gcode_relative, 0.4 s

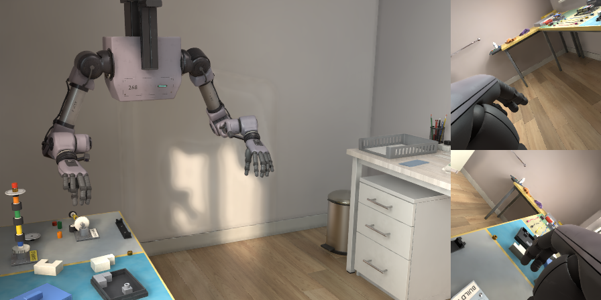R 504 -358 876, 32 -8 -94, 93 23 30, 66, tips 15 5 125, 24 86 125, 5 87 125, -11 40 66, -27 37 59. L 403 307 861, 21 -17 -96, -97 4 -22, 96, tips 15 12 123, 26 -105 124, 5 -106 125, -16 -106 122, -40 -102 103. Base. Camera 2037 -574 1379, -88 41 -22, 42 91 0

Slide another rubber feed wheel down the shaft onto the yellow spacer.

T1 G91 G1 X-15.9 Y1.5 Z-3.0 A-2.0 B2.9 C15.1 S53.2
T1 M100 (thumb) 0.1 4.7 0.0
T1 M100 (index) -0.1 -5.7 0.0
T1 M100 (middle) 0.0 -6.3 0.0
